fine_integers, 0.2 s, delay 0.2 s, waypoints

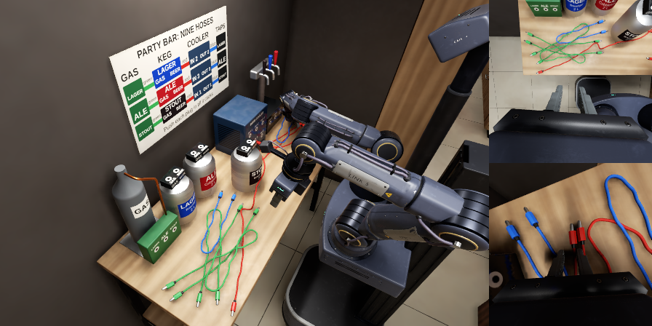R 531 -509 800, -13 -40 -91, -96 29 0, 24. L 277 330 1163, 26 -2 -97, -9 -100 0, 31. Base. Camera 106 814 1759, 36 -64 -68, -86 -50 1
53100,-50909,79987,16468,-22228,3630,2377,27662,32989,116268,31042,-1357,4049,3065,0,0,0

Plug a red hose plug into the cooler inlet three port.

53502,-51055,79824,16482,-22229,3641,2378,27718,33078,116223,31065,-1224,4045,3065,3,4,0
